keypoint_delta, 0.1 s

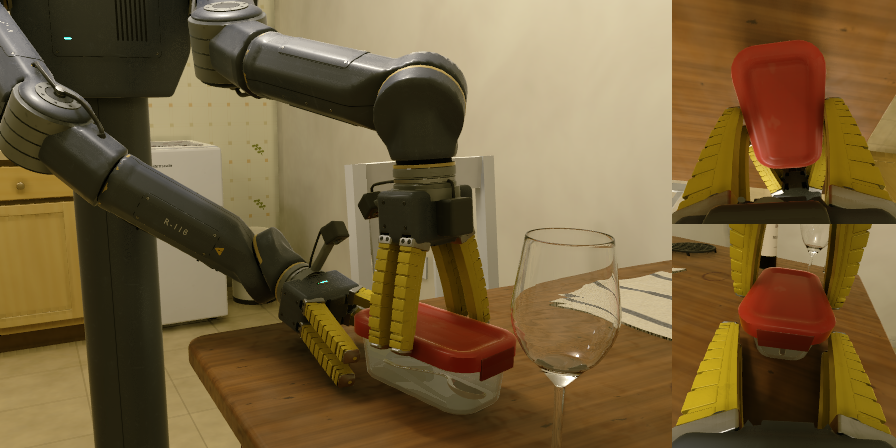R 61 280 687, 66 25 -71, -74 0 -68, 101. L 98 242 643, 6 100 -7, -77 0 -64, 93. Camera 308, 0 19 98, 100 1 0

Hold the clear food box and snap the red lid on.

R500500500497501497503501504 L500500500510499508491499492
